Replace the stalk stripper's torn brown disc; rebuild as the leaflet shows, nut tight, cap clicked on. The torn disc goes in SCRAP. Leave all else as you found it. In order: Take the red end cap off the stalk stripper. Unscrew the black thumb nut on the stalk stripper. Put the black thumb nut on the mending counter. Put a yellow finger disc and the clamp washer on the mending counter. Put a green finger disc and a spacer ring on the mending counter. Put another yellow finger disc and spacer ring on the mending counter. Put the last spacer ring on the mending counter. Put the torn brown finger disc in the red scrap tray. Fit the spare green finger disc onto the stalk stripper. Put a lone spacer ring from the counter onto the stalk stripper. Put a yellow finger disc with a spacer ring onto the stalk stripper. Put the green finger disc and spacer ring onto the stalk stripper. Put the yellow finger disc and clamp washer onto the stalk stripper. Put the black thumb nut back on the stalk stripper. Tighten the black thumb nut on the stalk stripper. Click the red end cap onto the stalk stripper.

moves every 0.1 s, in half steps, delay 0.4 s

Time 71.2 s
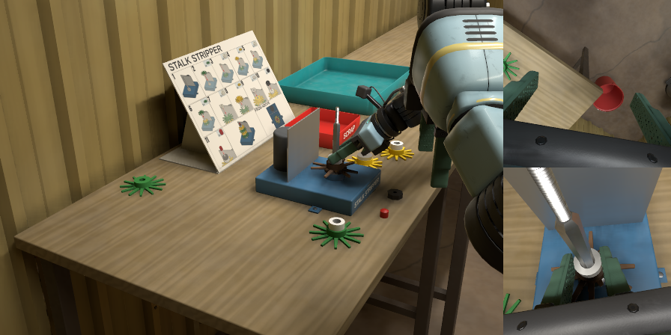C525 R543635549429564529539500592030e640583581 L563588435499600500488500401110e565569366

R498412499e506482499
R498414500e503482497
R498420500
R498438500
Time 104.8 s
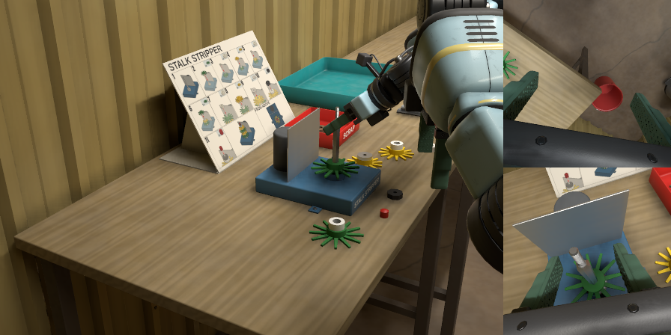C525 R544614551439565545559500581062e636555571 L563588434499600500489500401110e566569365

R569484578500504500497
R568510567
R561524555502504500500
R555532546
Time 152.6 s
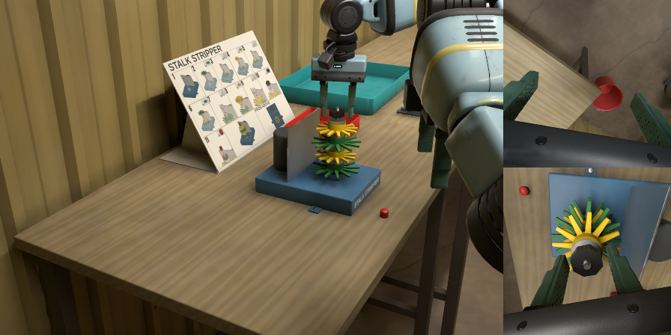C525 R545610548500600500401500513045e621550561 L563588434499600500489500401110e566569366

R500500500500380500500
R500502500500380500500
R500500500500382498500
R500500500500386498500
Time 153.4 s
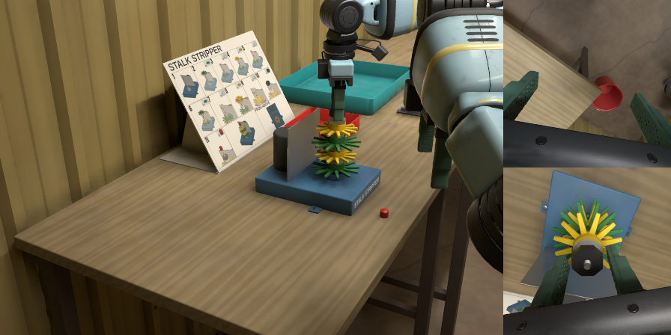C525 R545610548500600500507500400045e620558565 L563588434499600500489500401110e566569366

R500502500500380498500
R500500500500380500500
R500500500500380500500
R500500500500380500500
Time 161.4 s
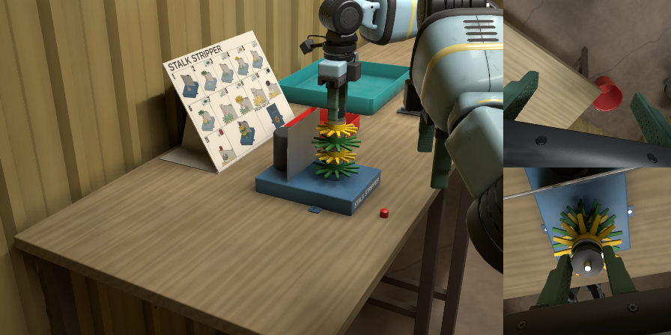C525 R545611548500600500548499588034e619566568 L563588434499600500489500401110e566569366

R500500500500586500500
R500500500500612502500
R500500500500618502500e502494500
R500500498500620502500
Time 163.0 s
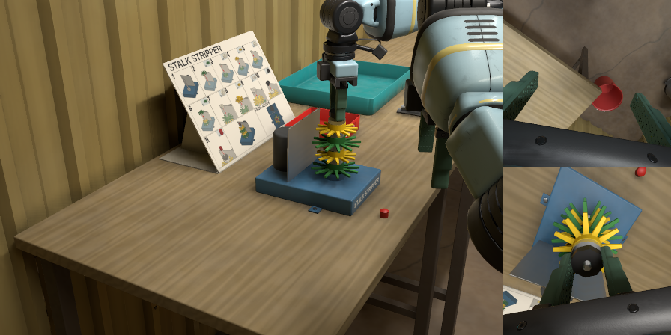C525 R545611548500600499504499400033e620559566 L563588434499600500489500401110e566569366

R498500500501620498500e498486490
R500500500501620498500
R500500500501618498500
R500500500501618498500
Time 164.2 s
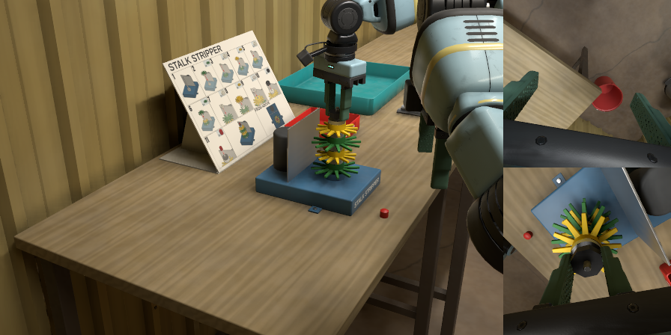C525 R545611548500600500447500585033e621547558 L562588434499600500489500401110e566569366

hold
R500500500500500500514
R500500500500500500512
hold
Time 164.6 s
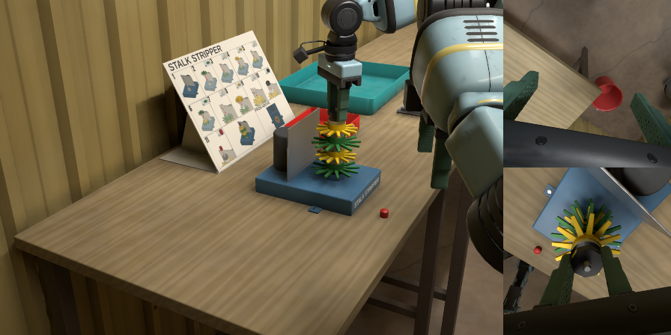C525 R545611548500600500466500594033e621545556 L562588434499600500489500401110e566569366

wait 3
R500500500500480500500
R500500500500436498500
R500500500500398498500
R500500502500382500500
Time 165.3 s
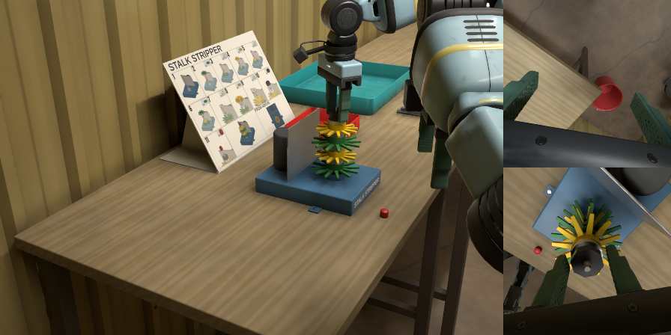C525 R545611548500600500466500594045e621545556 L563588434499600500489500401110e566569366

R500500500500380500500
R500500500500380500500
R500500500500380498500
R500500500500380498500
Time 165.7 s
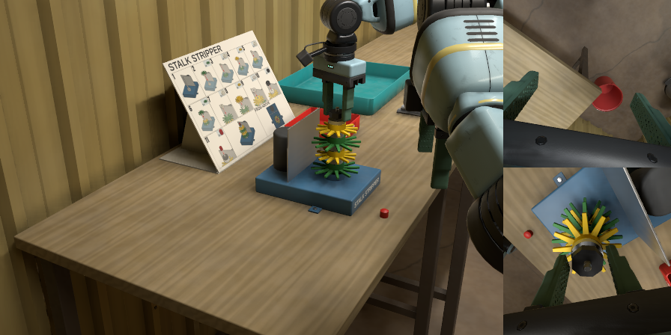C525 R545611548500600500431500572045e621547558 L563588434499600500489500401110e566569366

R500502500500380498500
R500502500500380500500
R500500500498380500500
R500500500500380498500
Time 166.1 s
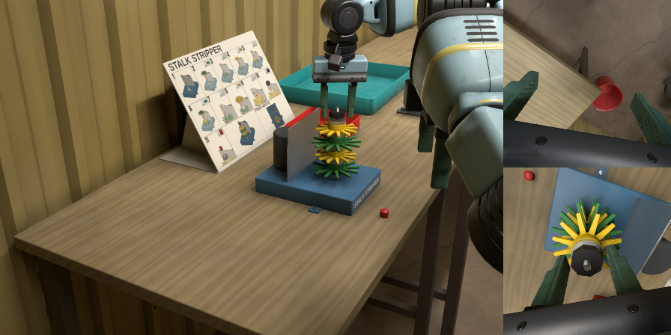C525 R545611548500600500400500491045e621552562 L563588434499600500489500401110e566569366

R500500500500380498500
R500500500500380500500
R500500500500380500500
R500500500500380500500e494520508
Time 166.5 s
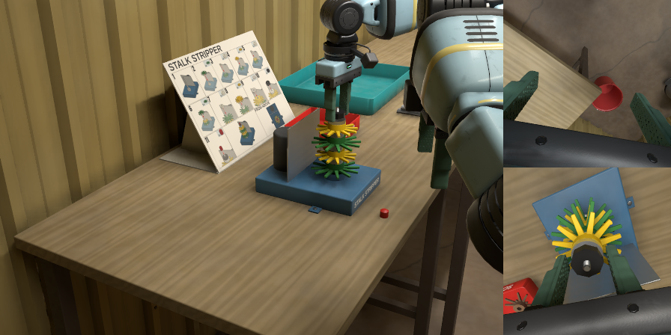C525 R545611548500600500445500417045e621556564 L563588434499600500489500401110e566569366

R500500500500380498500
R498500500500380500500
R500500498500380500500
R500500498500380500500
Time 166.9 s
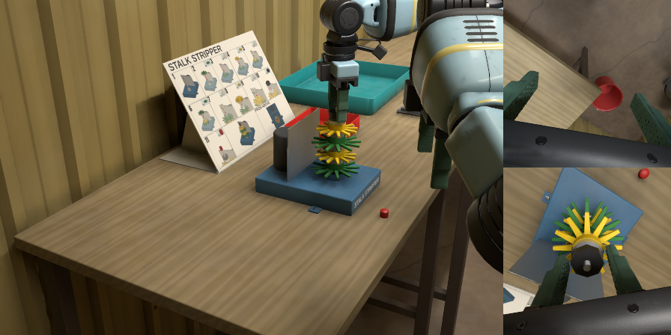C525 R545611548500600500530500404045e620559566 L563588434499600500489500401110e566569366

R500500500500380498500
R500500502500380498500
R500500500500380500500e495516505
R500500500498380500500
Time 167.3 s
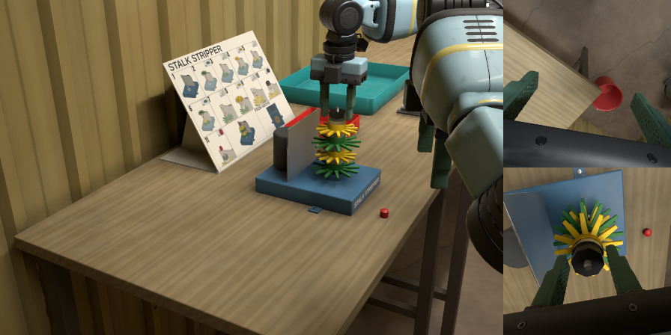C525 R545611548500600500593500463045e620562567 L562588434499600500489500401110e566569366

R500502500500392500500
R500500500500422500500
R500500500500454500460
R500500500500478500460
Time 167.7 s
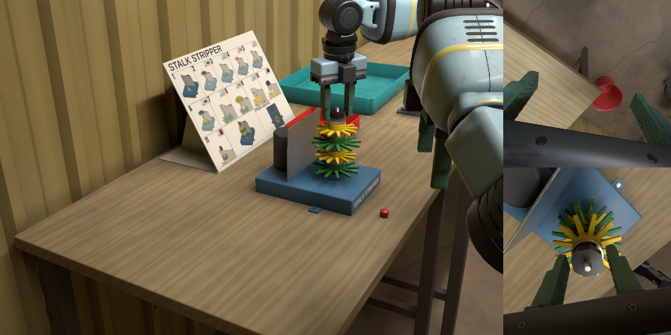C525 R545611548500600500587500549045e619565568 L562588434499600500489500401110e566569366

R500500500500494500464
hold
R500500500500520500500
R500500500500564500500
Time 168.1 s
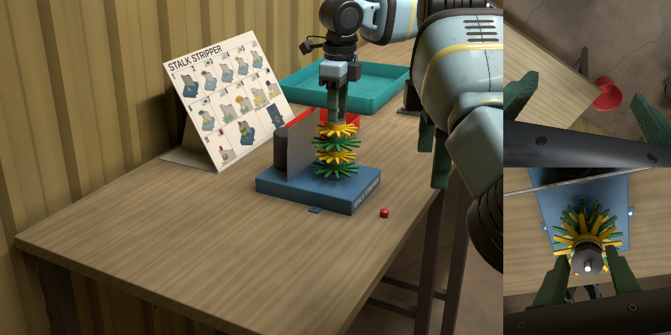C525 R545611548500600500544500590036e619566569 L563588434499600500489500401110e566569366

R500500500500602500500
R500500500500618500500e501492498
R500500500500620500500
R500500500502620501500
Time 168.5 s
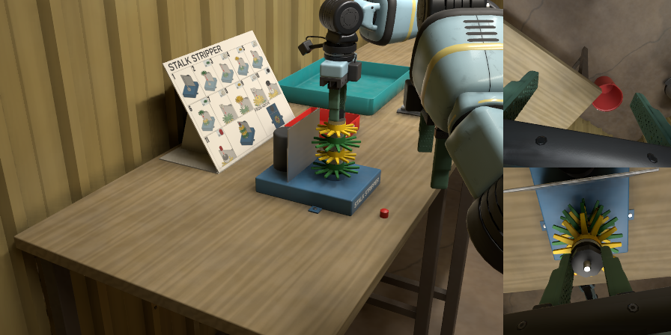C525 R545611548500600500546500589033e619566568 L563588434499600500489500401110e566569366

R500500500502618500500
R500500500500620500500e501494498
R500500500502620501500
R500500500502620501500
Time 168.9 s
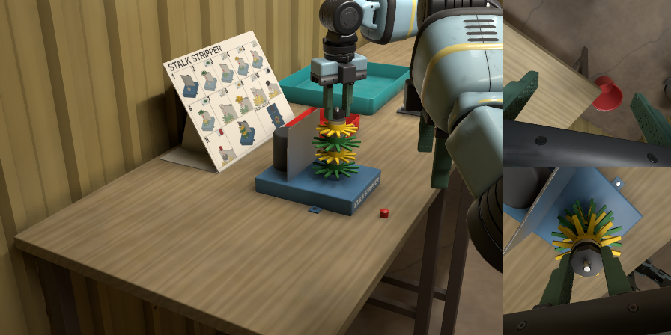C525 R545611548500600500596500527033e619564568 L563588434499600500489500401110e566569366

R498500500502620500500
R498500500502620500500
R498500500502620501500
R498500500502620501500e501488496
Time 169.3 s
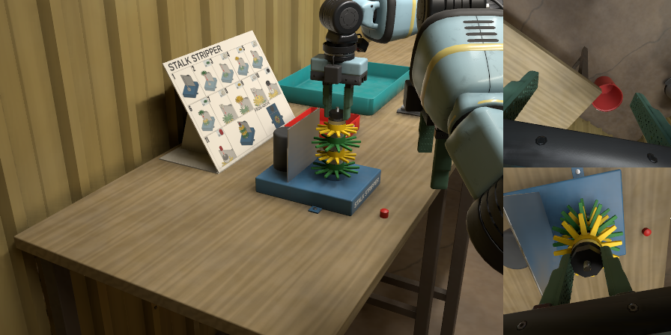C525 R545611548500600500582500443033e620562567 L562589434500600500489500401110e566569366

R498500500502620500500
R498500500502620500500
R498500500502620500500
R498500500502620500500
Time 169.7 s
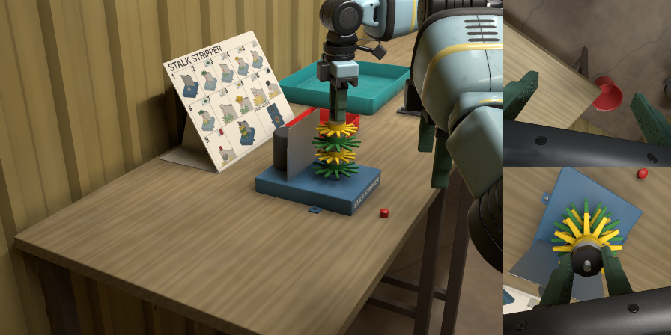C525 R545611548500600499507499400033e620559566 L563588434499600500489500401110e566569366

R500500500502620500500
R500500500502618500500
R500500500501618498500
R500500500501620498500
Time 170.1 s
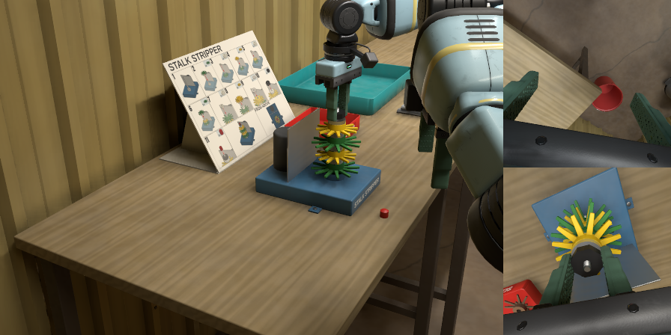C525 R545611548500600499427499432033e621556564 L563588434499600500489500401110e566569366

R500500500501620498500
R500500500502620500500e498482484
R500500500500608500500
R500500500500578500500
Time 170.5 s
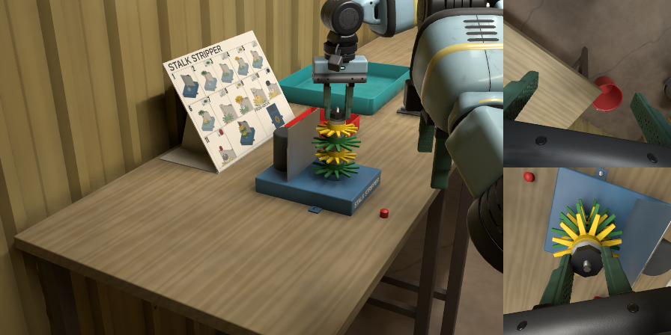C525 R545611548499600500401500513033e621551562 L563588434499600500489500401110e566569365

R500500500500546500500
R500500500500522500500
hold
hold
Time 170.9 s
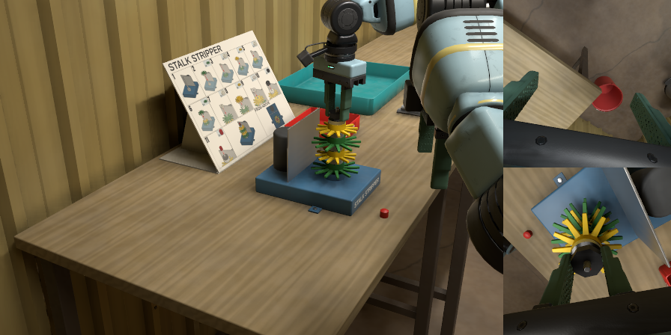C525 R545611548500600500445500584033e621547558 L562589434499600500489500401110e566569366

R500500500500498500514
R500500500500498500512
hold
hold
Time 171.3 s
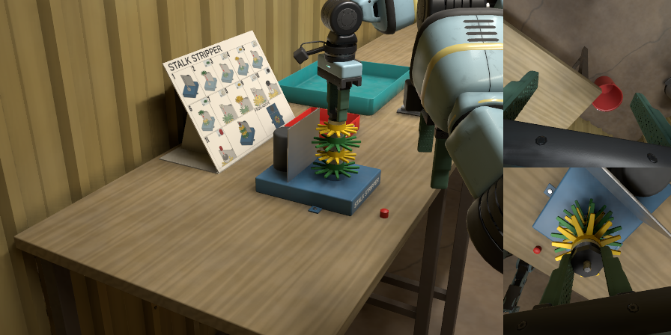C525 R545611548500600500465500594033e621546557 L562588434499600500489500401110e566569366

R500500502500498500500
R500500500500460500500
R500500500500414500500
R500500500500388498500
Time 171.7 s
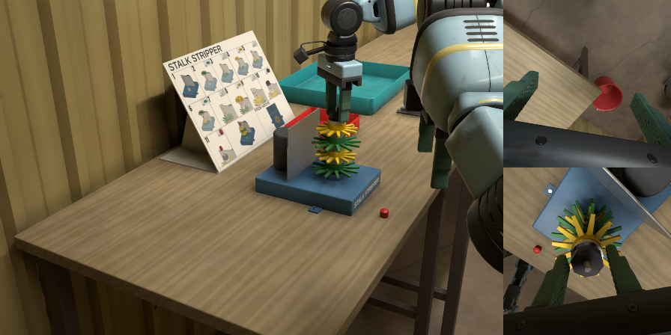C525 R545611548500600500464500593045e621546557 L563588434499600500489500401110e566569366

R500500500500380498500
R500500500500380500500
R500500500500380500500
R500500500500380500500
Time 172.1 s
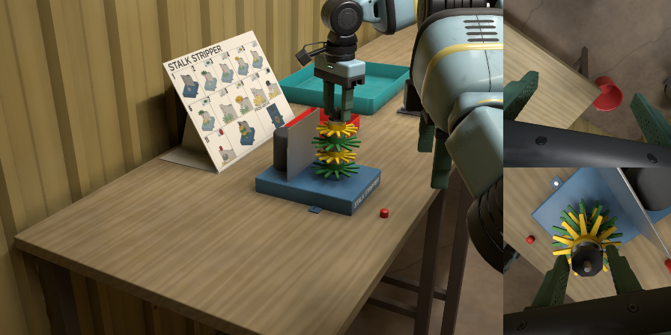C525 R545611548500600500437500578045e621548559 L563588434499600500489500401110e566569366

R500500500500380500500
R500502500500380498500
R500502498500380498500
R500500500500378500500
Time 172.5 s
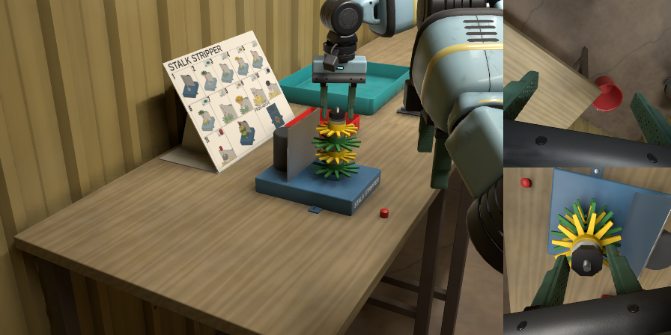C525 R545611548500600500400500501045e621552562 L563588434499600500489500401110e566569366

R500500500500380500500
R500500500500380498500
R500500500500380498500
R498500500500380500500
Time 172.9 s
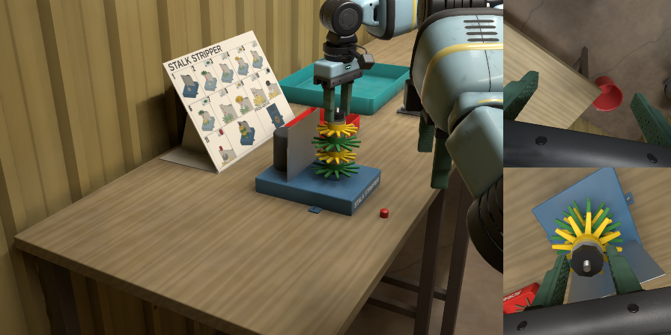C525 R545611548500600500437500423045e620556564 L563588434499600500489500401110e566569366

R500500500500380500500e498520509
R500500500500382500500
R500502500500380500500
R500500500500380498500
